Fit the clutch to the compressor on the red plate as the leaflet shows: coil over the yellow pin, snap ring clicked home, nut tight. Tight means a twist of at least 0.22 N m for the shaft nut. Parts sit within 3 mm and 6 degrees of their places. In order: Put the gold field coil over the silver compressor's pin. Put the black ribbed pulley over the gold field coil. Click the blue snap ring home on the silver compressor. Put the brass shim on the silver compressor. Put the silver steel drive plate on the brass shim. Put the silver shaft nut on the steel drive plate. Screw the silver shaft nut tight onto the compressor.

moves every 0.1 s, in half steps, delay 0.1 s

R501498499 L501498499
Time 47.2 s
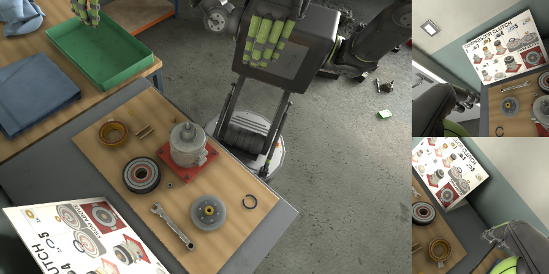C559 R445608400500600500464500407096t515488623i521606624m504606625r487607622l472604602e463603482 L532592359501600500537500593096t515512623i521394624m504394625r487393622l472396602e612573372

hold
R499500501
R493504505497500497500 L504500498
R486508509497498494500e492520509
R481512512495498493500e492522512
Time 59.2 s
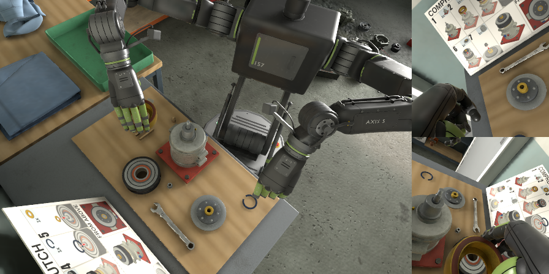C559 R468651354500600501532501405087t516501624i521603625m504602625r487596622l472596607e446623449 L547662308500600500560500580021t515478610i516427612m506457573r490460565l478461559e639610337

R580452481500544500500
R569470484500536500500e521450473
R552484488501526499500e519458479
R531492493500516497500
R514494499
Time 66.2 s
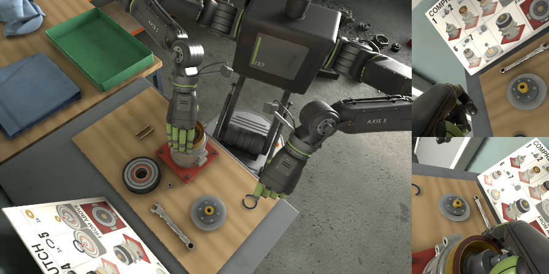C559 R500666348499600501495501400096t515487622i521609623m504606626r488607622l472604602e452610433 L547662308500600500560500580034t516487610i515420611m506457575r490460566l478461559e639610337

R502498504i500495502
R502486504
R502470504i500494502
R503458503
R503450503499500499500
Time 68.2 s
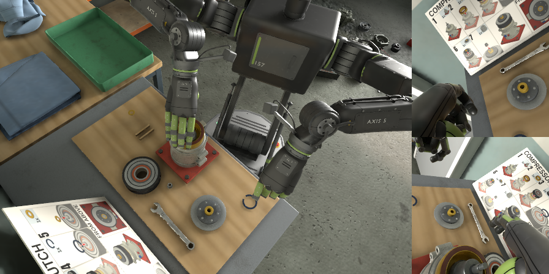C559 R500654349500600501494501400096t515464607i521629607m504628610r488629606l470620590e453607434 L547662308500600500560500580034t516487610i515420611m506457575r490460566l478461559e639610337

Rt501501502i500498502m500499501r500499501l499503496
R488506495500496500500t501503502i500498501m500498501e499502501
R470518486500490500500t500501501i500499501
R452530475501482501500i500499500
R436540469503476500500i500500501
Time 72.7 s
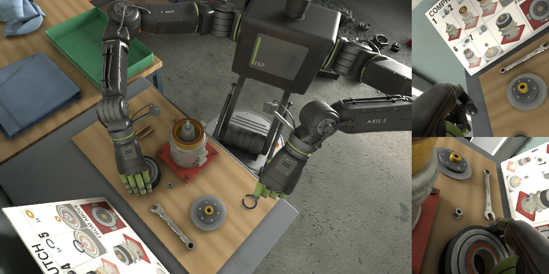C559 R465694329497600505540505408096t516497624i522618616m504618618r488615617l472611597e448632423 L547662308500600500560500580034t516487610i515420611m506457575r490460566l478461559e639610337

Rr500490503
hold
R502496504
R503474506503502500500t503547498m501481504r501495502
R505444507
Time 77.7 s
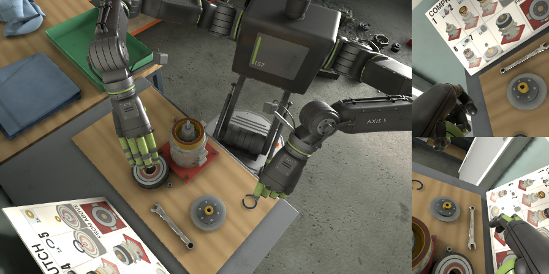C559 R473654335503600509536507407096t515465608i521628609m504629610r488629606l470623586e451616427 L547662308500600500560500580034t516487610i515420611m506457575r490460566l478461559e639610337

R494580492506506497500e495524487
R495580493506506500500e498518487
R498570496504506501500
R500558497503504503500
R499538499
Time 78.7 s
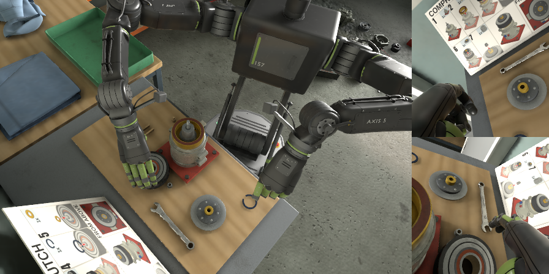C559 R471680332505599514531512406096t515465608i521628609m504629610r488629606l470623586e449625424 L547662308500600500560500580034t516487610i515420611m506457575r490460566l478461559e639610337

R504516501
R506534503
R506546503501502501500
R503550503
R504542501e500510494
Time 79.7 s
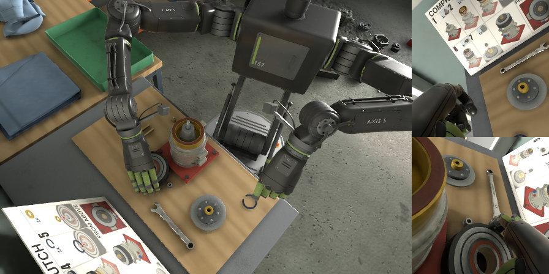C559 R472693333505599515531512406096t515465608i521628609m504629610r488629606l470623586e449629422 L547662308500600500560500580034t516487610i515420611m506457575r490460566l478461559e639610337

Rt500505504i500496504m500495504r500494505l501495505
hold
Rt500504504i500495504m500495504r500494505l501496504
Rt500503503i500494505m500495504r500494504l501498502
Ri500499501m500495504r500494504
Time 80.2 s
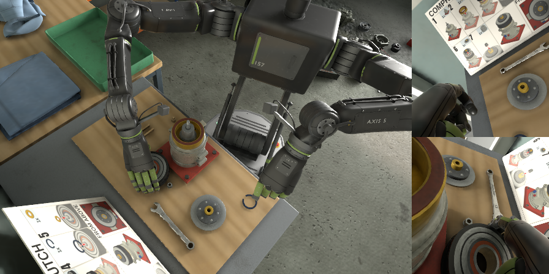C559 R472693333505599515531512406096t515470612i521624612m504624614r488623612l471618591e449629422 L547662308500600500560500580034t516487610i515420611m506457575r490460566l478461559e639610337

Rt501500500m500495504r500494504l501498503
Rt500501500i500494503m500499500l500495505
Rt501517508i499485507m500494501
Rt502539513i499475509m500488502
Rt505555511i499467509m500483503
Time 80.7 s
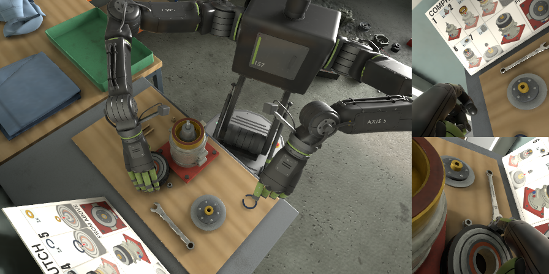C559 R472693332505599514531512406096t515479618i521619615m504619616r488616616l472613596e449629422 L547662308500600500560500580034t516487610i515420611m506457575r490460566l478461559e639610337

Rt505549504i499471506
Rt504549500i499468507m500484504r500497502l500497502
Ri499466507m500482504r500496503
Ri499464508m500481505l500497502
Rt503545498
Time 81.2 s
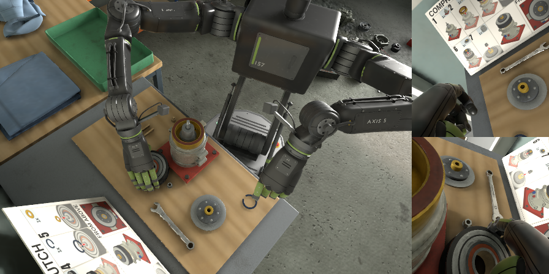C559 R472693332505599514531512406096t517495624i521616617m504616618r488614618l472610598e449629422 L547662308500600500560500580034t516487610i515420611m506457575r490460566l478461559e639610337

Rm501481504
hold
R499488504500500503500
R497466503493500507500
R494432497489500509500t501547499m500483503
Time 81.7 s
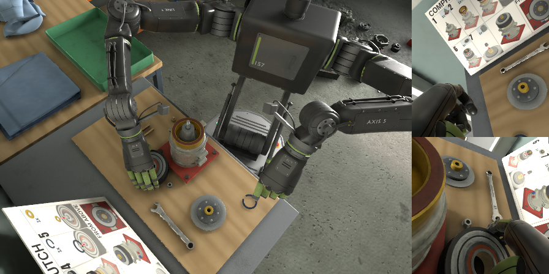C559 R471692333504599514531512406096t518493623i521614618m504614619r488612619l472609599e448629423 L547662308500600500560500580034t516487610i515420611m506457575r490460566l478461559e639610337

R493398493488500508500
R496378496490502505500t499549498i499467506m501485502e508458512
R500374497494504503500e512454505
R504376498e515456498
R504380501500504500500e517458494
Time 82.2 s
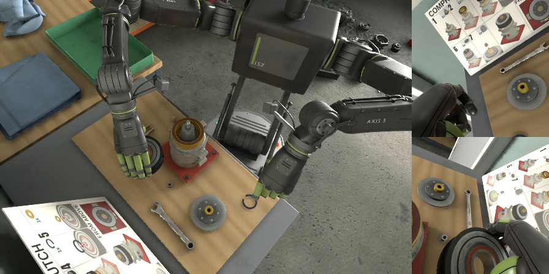C559 R469666331498600506528506404096t517493623i522613619m504614619r488612619l472609599e449621427 L547662308500600500560500580034t516487610i515420611m506457575r490460566l478461559e639610337

R518390513500506500500e516458503
R537402534500506500500e511460521
R553430551500506500500e504470534
R562460559500508500500e499482540
R556484554e496492537
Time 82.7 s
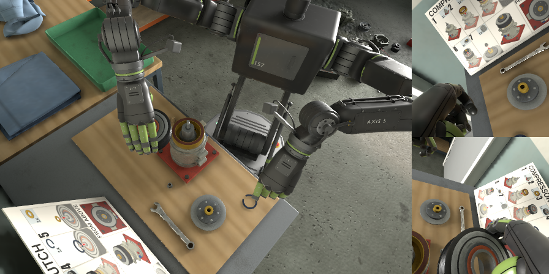C559 R475644337499600506524506403096t517492624i522613619m504614619r488612619l472609599e452611431 L547662308500600500560500580034t516487610i515420611m506457575r490460566l478461559e639610337

R543494539500504500500e497496524
R525494523e498498514
R513494509e500498506
hold
hold
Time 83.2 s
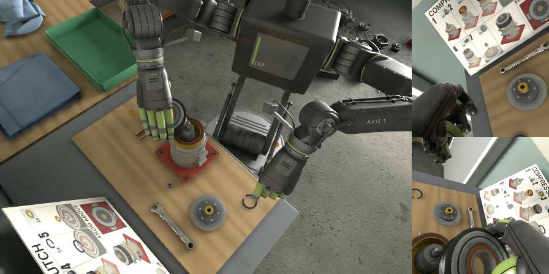C559 R484643347498600506520506402096t517492624i522613619m505614619r488612619l472609599e451610437 L547662308500600500560500580034t516487610i515420611m506457575r490460566l478461559e639610337

hold
hold
hold
hold
R504492501
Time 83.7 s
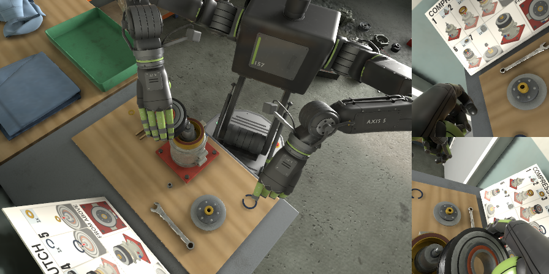C559 R484643347499600506520506402096t517492624i522613619m505614619r488612619l472609599e451610437 L547662308500600500560500580034t516487610i515420611m506457575r490460566l478461559e639610337

hold
hold
hold
R522492506499500501500
R541492508497500503500
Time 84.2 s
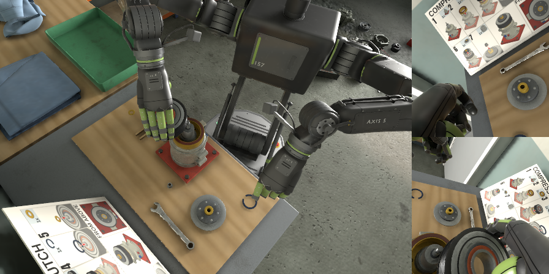C559 R485643347499600506520506402096t516492624i522613619m505614619r488612619l472609599e452609437 L547662308500600500560500580034t516487610i515420611m506457575r490460566l478461559e639610337

R560492511497500506500
R567496512
R556512510e511484491
R533530506499500501500t501549498i498465506m501485502e503496494
R514532505e498504496
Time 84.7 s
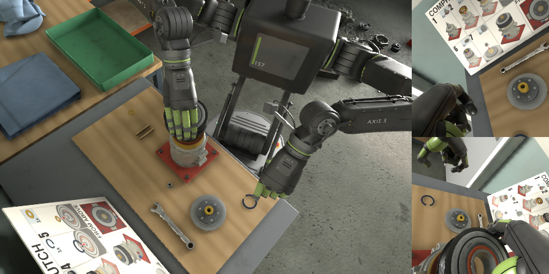C559 R499646349495600505520506402096t516492624i522613619m505614619r488612619l472609599e454606435 L547662308500600500560500580034t516487610i515420611m506457575r490460566l478461559e639610337

R503522503e497508497
R501508501e499506499
Re500502497
hold
hold
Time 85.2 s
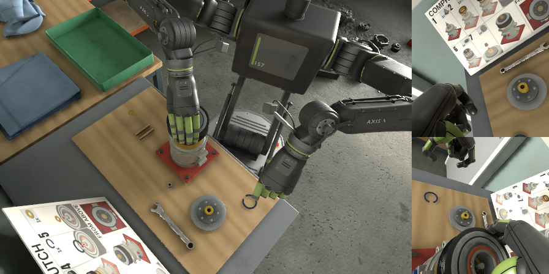C559 R499651349495600505520505402096t516492624i522613619m505614619r488612619l472609599e453607435 L547662308500600500560500580034t516487610i515420611m506457575r490460566l478461559e639610337

R503494503
R501498501
R501502501
R501504501
R503504500
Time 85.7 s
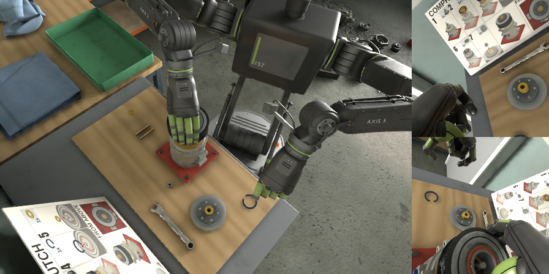C559 R499653349495600505520505402096t516492624i522613619m505614619r488612619l472609599e453608435 L547662308500600500560500580034t516487610i515420611m506457575r490460566l478461559e639610337

R503504500
R503504503
R503504503
R501504501
R501504501
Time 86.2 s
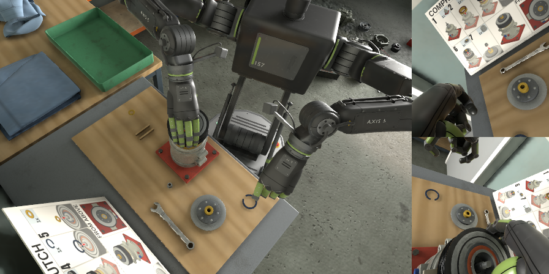C559 R499656349496600504520505402096t516492624i522613619m505614619r488612619l472609599e452609435 L547662308500600500560500580034t516487610i515420611m506457575r490460566l478461559e639610337

R501504501
R504504501
R504504501
R501502501
R501504501e503498497
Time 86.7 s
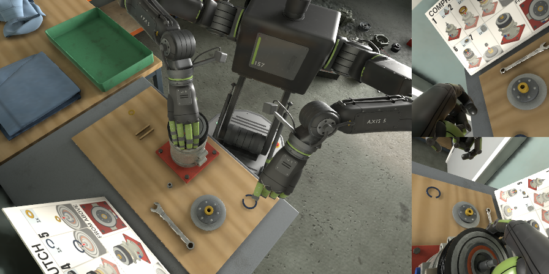C559 R500659349496600505520505402096t516492624i522613619m505614619r488612619l472609599e452610434 L547662308500600500560500580034t516487610i515420611m506457575r490460566l478461559e639610337

R501504501e504494498
R503504503500500503500e501498496
R501504501e500502494
R501506501500500500500e500502497
R501504501
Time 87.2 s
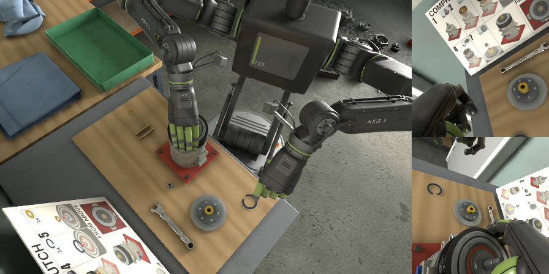C559 R499662349495600505520506402096t516492624i522613619m505614619r488612619l472609599e452610434 L547662308500600500560500580034t516487610i515420611m506457575r490460566l478461559e639610337

R501506501
R501512501
R501514501
R501494499500500500500
R500494500503500500500
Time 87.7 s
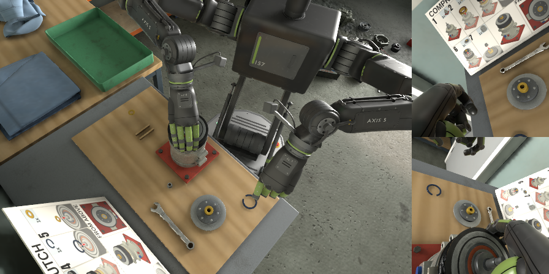C559 R500662349495600503520504402096t516492623i522613619m505614619r488612619l472609599e451611434 L547662308500600500560500580034t516487610i515420611m506457575r490460566l478461559e639610337

hold
hold
hold
Rt502549498i497464506
R501492501500500500500
